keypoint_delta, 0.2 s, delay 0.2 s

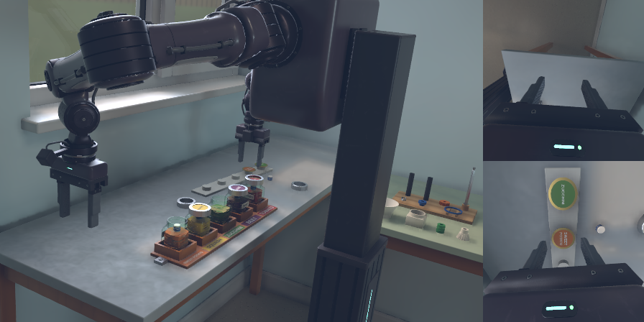R 81 545 1796, 0 100 0, 87 0 -49, 62. L -287 454 1008, 0 100 0, -87 0 50, 68. Base. Camera 1421, 3 29 96, 100 -9 0

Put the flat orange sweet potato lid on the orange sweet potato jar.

R500513501 L500500500500500500500500500 B500500500
